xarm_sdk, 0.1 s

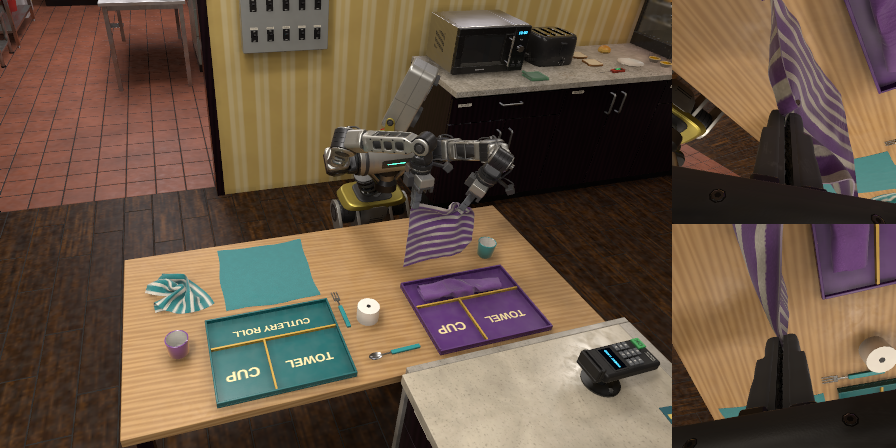R 490 -108 280, 0 0 -100, 100 -1 0, 2. L 493 72 244, -26 -26 -93, 70 -71 0, 2. Base. Camera 1708 -798 1178, -77 27 -58, 30 95 4
right.set_servo_cartesian([489.8, -107.8, 279.7, -179.8, -0.2, 89.5])
right.set_gripper_position(14)
left.set_servo_cartesian([492.7, 71.5, 244.4, 180.0, 21.8, 44.5])
left.set_gripper_position(18)
base.move(0.0, 0.0, 0.0)

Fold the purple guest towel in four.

right.set_servo_cartesian([495.4, -107.2, 271.5, -179.8, 0.4, 89.5])
right.set_gripper_position(22)
left.set_servo_cartesian([499.1, 70.7, 231.2, 179.9, 21.8, 44.4])
left.set_gripper_position(24)
